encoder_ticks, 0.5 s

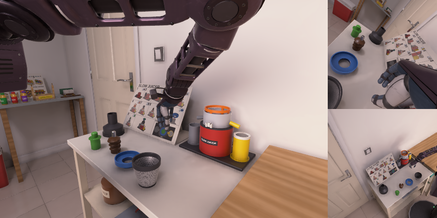R joints 57 94 -88 120 83 -26 -12, 361 -320 166, 0 -1 -100, 81 59 0, 24, tips 13 20 105, 18 57 105, 3 57 105, -10 58 102, -23 59 92. Torso joints 714. Base. Camera -184 -457 367, 94 24 -24, 24 -97 -2
2696,3116,1050,3412,2995,1752,1908,24,13,20,105,18,57,105,3,57,105,-10,58,102,-23,59,92,714,0,0,2048

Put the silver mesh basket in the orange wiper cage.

2628,3098,975,3533,2669,1814,2120,20,13,22,104,18,56,105,3,57,105,-10,57,102,-23,59,92,714,0,0,2048
